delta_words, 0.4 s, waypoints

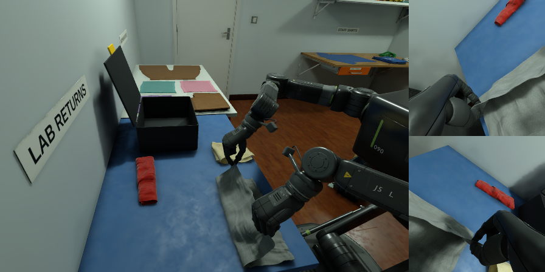R 133 484 597, 9 99 -8, -98 7 -18, 0, tips 16 42 122, 17 54 124, 7 45 63, -10 43 56, -22 42 51. L 182 483 331, 9 99 -7, 98 -7 18, 0, tips 14 -42 124, 17 -54 125, 6 -45 63, -10 -43 56, -22 -41 51. Base. Camera 577, 3 53 84, 100 -5 0

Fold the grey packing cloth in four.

R right 22 down 12 away 3 tipaway 0t501511496i502488495m500500500r500500500l500500500 L right 22 down 12 away 4 tipaway 0t503485494i503515494r500500500l500500500 B500500500
